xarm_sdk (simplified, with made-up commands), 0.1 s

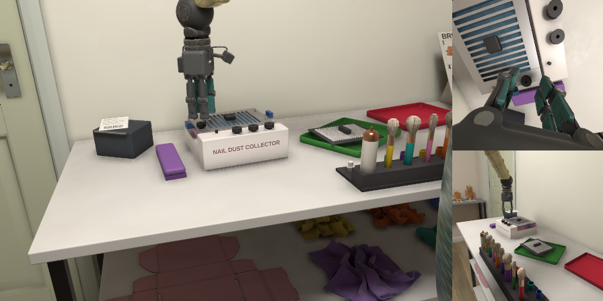R 794 96 133, 0 0 -100, -70 72 0, 42. Base. Camera -50 513 387, 81 -46 -37, -51 -86 -4
arm.set_servo_cartesian([793.8, 96.3, 132.9, -179.8, -0.1, -135.7])
arm.set_gripper_position(316)
base.move(0.0, 0.0, 0.0)

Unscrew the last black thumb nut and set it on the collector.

arm.set_servo_cartesian([797.3, 99.2, 126.7, -179.8, -0.1, -139.7])
